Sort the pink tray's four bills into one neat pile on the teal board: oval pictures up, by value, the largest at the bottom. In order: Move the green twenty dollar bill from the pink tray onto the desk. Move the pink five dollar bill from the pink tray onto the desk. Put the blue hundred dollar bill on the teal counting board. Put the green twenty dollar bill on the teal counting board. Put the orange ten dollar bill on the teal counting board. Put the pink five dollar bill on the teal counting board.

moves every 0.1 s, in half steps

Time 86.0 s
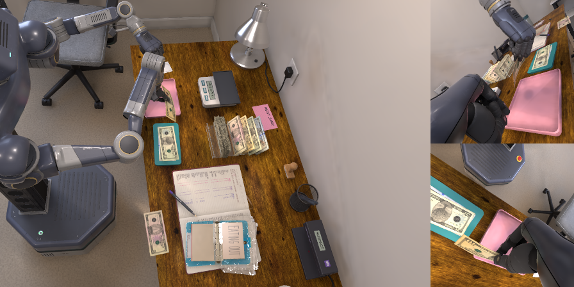C560 R494801458564575515424564503000t515541625i516552626m507544569r490541562l478540556e469759380 L479804504529590469437543565000t521456580i517452625m506457575r490459566l478461560e378791525

R506508399502506490500e521518398
R506510399502506490500e511520402
R507510403500506490500
R508516417499506494500
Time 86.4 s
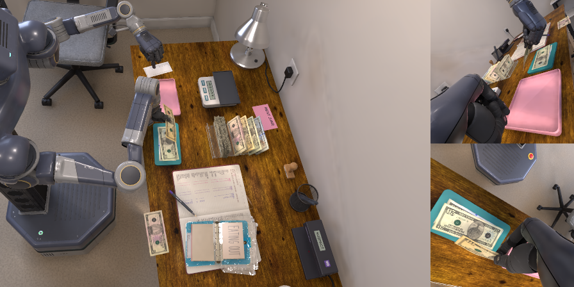C560 R496803436571569513429570508000t515541625i516552626m507544569r490541562l478540556e472763357 L479803504529590469437543565000t521456580i517452625m506457575r490459566l478461560e378791525

R506524432501504496500
R504534450
R500540465
R495540480
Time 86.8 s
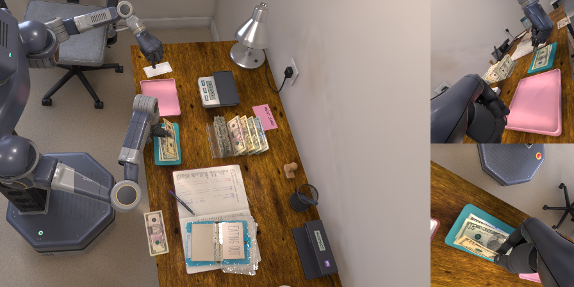C560 R497810424572568512431572509000t515541625i516552626m507544569r490541562l478540556e470769346 L479803504529590469437543565000t521456580i517452625m506457575r490459566l478461560e378791525

R488534491
R483528494e496510491
R479522495
R486510497
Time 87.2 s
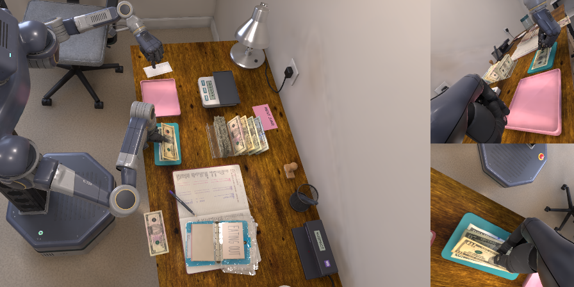C560 R494817423572568512431572509000t515541625i516552626m507544569r490541562l478540556e469772343 L479804504529590469437543565000t521456580i517452625m506457575r490459566l478461560e378791525

hold
R499500498
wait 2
R500494498
R504492499
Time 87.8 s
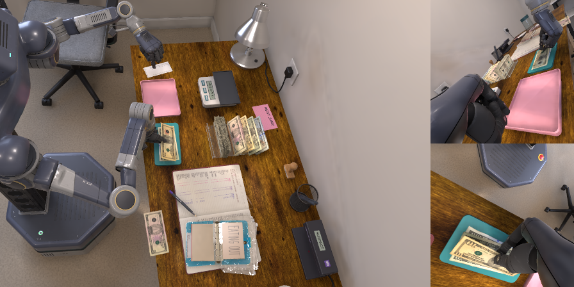C560 R494817423572568512431572509000t515541625i516552626m507544569r490541562l478540556e469772343 L479803504529590469437543565000t521456580i517452625m506457575r490459566l478461560e378791525

R506490499t501504499i501496499m500500501r500500501l501500501
R507490498t500501499i500499499m500499503r500500502l501499502
R507490498t500491499i498511500m500499505r500499503l500499503
R507490498t500499499i499502500r500499503
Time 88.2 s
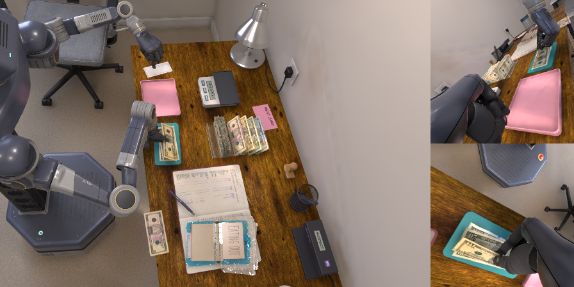C560 R495815423572568512431571509000t515539625i516553626m507543572r490541564l479539558e469771344 L479803504529590469437543565000t521456580i517452625m506457575r490459566l478461560e378791525

R505492497t500491498i498513499r500500502l500500502
R502494499t500492500i499508499
Ri499507499
hold
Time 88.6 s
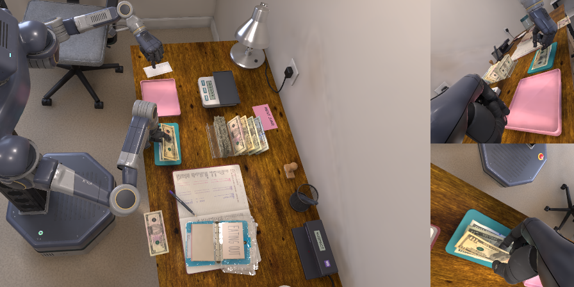C560 R496814423572568512431572509008t515530624i515564625m507543574r490540566l479539560e469771344 L479803504529590469437543565000t521456580i517452625m506457575r490459566l478461560e378791525

R499500498
hold
R497496497
R490486498
R484476496
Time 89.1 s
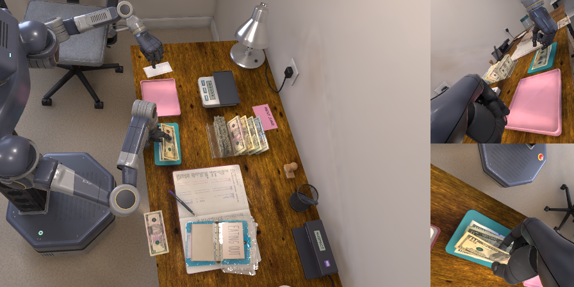C560 R496813423572568512431572509010t515529625i515564625m507543574r490541566l479539560e469770344 L479803504529590469437543565000t521456580i517452625m506457575r490459566l478461560e378791525

R481470495
R479470495
R475472494
R472474495
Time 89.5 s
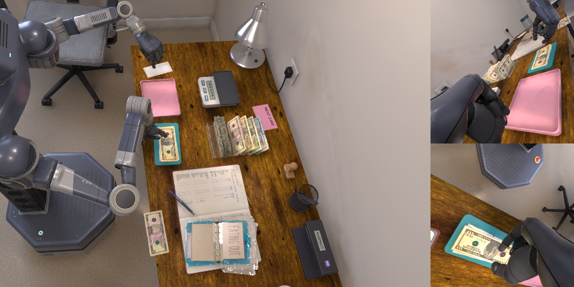C560 R491807422572568512431572509010t515529625i515564625m507543574r490541566l479539560e470768343 L479803504529590469437543565000t521456580i517452625m506457575r490459566l478461560e378791525

R483484496
hold
R499498498
hold
R498500493
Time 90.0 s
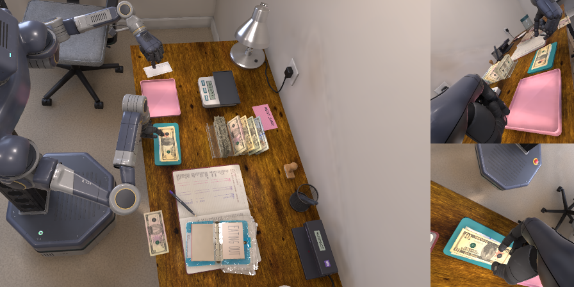C560 R489805422572568512431572509010t515529625i515564625m507543574r490541566l479539560e470767343 L479803504529590469437543565000t521456580i517452625m506457575r490459566l478461560e378791525

R496502474
R496502450
R494504422e477508426
R493506404e464512409
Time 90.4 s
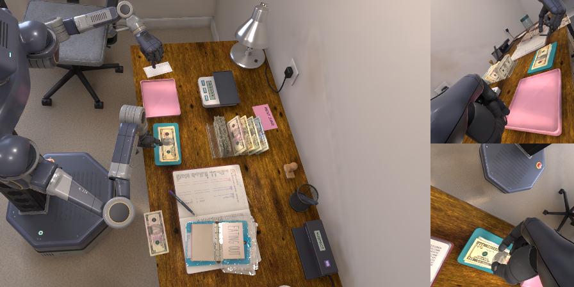C560 R488805409572568513431572509010t515529625i515564625m507543574r490541566l479539560e467769333 L479803504529590469437543565000t521456580i517452625m506457575r490459566l478461560e378791525

R492508395e453514404
R491508393
R491508393
R492508395
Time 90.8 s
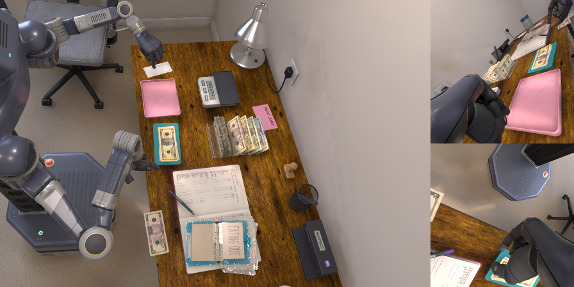C560 R486807386572568513431572509010t515529625i515564625m507543574r490541566l479539560e454773312 L479803504529590469437543565000t521456580i517452625m506457575r490459566l478461560e378791525

R492508395
R491508393
R491508393e406506436
R492512395e404504446
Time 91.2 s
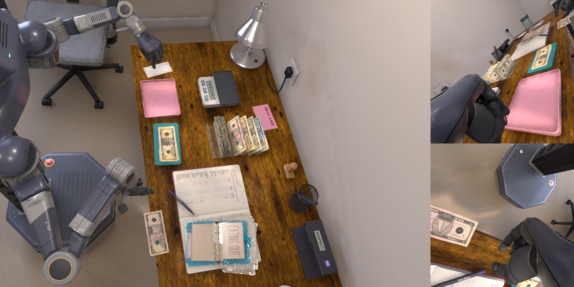C560 R485809363572568513431572509010t515529625i515564625m507543574r490541566l479539560e434776296 L479803504529590469437543565000t521456580i517452625m506457575r490459566l478461560e378791525

R492516395498498500500e400508455
R492520395500494498500e393514466
R493524400501492496500e395516476
R494524408501492494500e406514488
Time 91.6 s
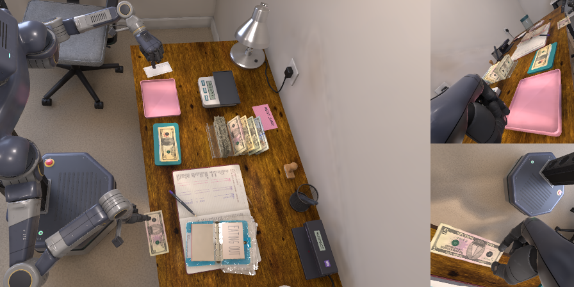C560 R483814340573566517432573507010t515529625i515564625m507543574r490541566l479539560e410779289 L479803504529590469437543565000t521456580i517452625m506457575r490459566l478461560e378791525

R493522426499492494500
R494516449499494496500
R496508472
hold
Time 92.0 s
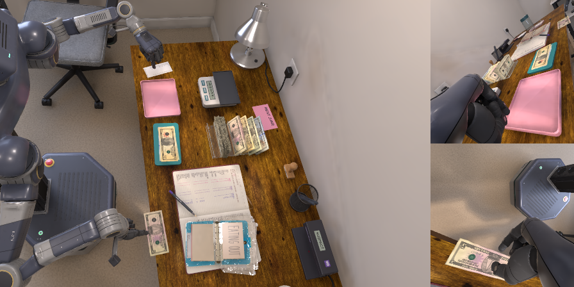C560 R483817331574564519434575504010t515529625i515564625m507543574r490541566l479539560e398781288 L479803504529590469437543565000t521456580i517452625m506457575r490459566l478461560e378791525

hold
hold
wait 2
R498498501
hold
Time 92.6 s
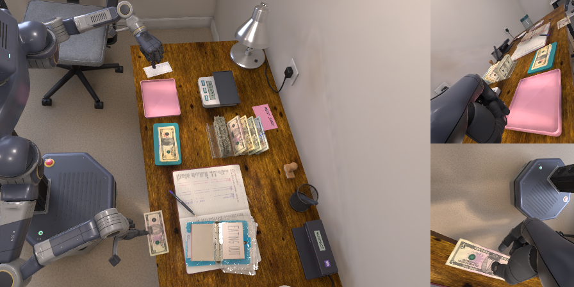C560 R482817331574564519434575504010t515529625i515564625m507543574r490541566l479539560e399781288 L479803504529590469437543565000t521456580i517452625m506457575r490459566l478461560e378791525

hold
hold
R500520498502500492500
R500540498506500485500
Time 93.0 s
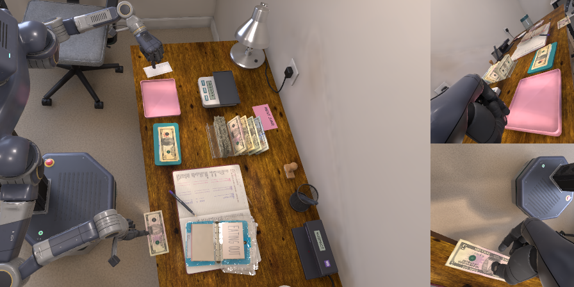C560 R483820331577561520437577505010t515529625i515564625m507543574r490541566l479539560e397782289 L479803504529591469437543565000t521456580i517452625m506457575r490459566l478461560e378791525

R500542498507500481500
R506534499504500483500
R514522503
R521512505
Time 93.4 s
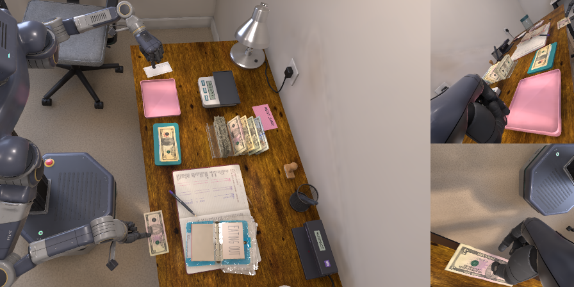C560 R485826332582553521444583507010t515529625i515564625m507543574r490541566l479539560e390789293 L479803504529590469437543565000t521456580i517452625m506457575r490459566l478461560e378791525

R525504506
R523500506t500506500i500497501
R514496503t500507500i500496501
R502494500t500507500i500495500
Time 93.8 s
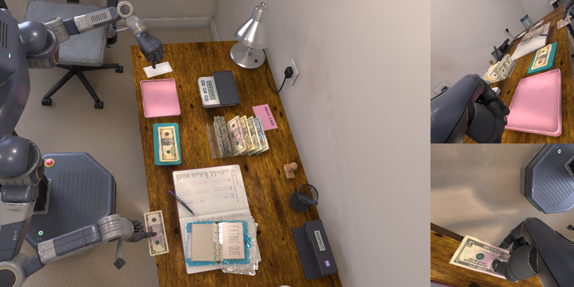C560 R490826333582554521444583507003t515534625i515562626m507543574r490541566l479539560e395789293 L479803504529591469437543565000t521456580i517452625m506457575r490459566l478461560e378791525

R496494499t500506500i501492500
R494494501t500506500i501493500
R496492501t500506500i501493500
R496492499t500506500i501492499
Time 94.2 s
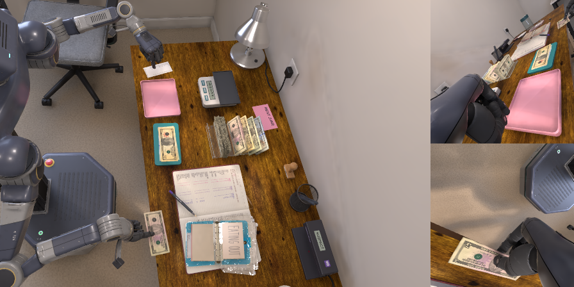C560 R489825333582553521444583507000t515540625i516554626m507543574r490541566l479539560e395789293 L479803504529590469437543565000t521456580i517452625m506457575r490459566l478461560e378791525

R496494501t500507499i501493498
R496494501t500506499i501493498
R496494501t501504498i501495499
R496494499t501505498i501494498m500500498r500500498l500500498
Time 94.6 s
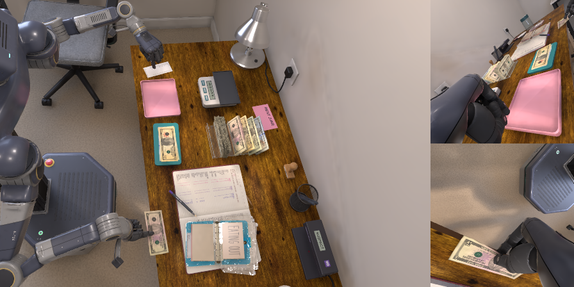C560 R488824333582553521444583507000t515540625i517552626m507543574r490541566l479539560e395789292 L479803504529590469437543565000t521456580i517452625m506457575r490459566l478461560e378791525

Rt500506498i501494498m500500497r500500497
R498494500l500500497
R498482500t500509498i501495499m500500497r500500498
R500470500
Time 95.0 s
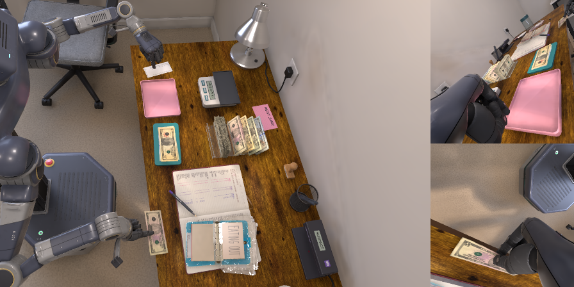C560 R488821333582553521444583507000t515541625i517552626m507543570r490540563l478539557e395788292 L479803504529590469437543565000t521456580i517452625m506457575r490459566l478461560e378791525

R502460500499500504500
R504454501497500512500r500501499l500501499
R508448502496500517500
R512444503495500519500
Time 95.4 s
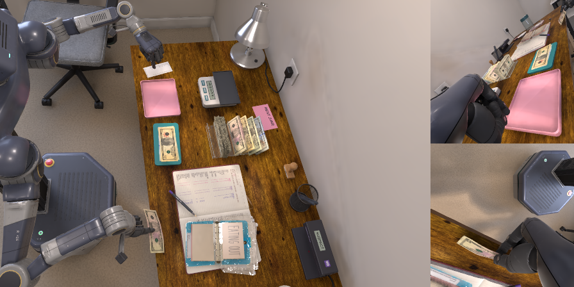C560 R490811333576562520436577505000t515541625i517553626m507543570r490541562l478540556e404780289 L479803504529590469437543565000t521456580i517452625m506457575r490459566l478461560e378791525

R509450504496500517500
R505460503497500514500e545456494
R502478500
hold
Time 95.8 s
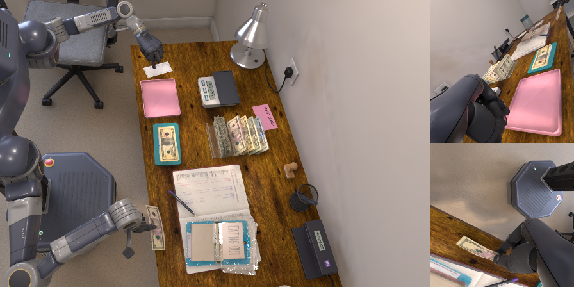C560 R491804334571568518430571504000t515541626i517553626m507543570r490541562l478540556e414771287 L479803504529590469437543565000t521456580i517452625m506457575r490459566l478461560e378791525

hold
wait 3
R499500498
R499502498
hold
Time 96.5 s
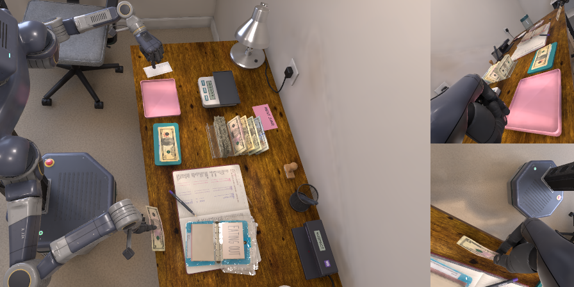C560 R491805333571568519430572504000t515541626i517553626m507543570r490541562l478540556e413772287 L479803504529590469437543565000t521456580i517452625m506457575r490459566l478461560e378791525

hold
hold
R500494527
R503490556498502500500
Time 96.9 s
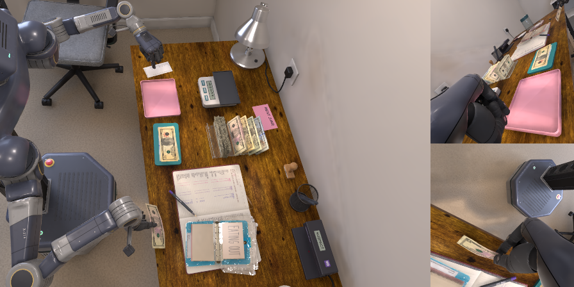C560 R491804337571568518430572504000t515541626i517553626m507543570r490541562l478540556e415772287 L479803504529591469437543565000t521456580i517452625m506457575r490459566l478461560e378791525

R505486581
R505484598500502500500e577482523
R503484606502502500500
R503486608502502500500
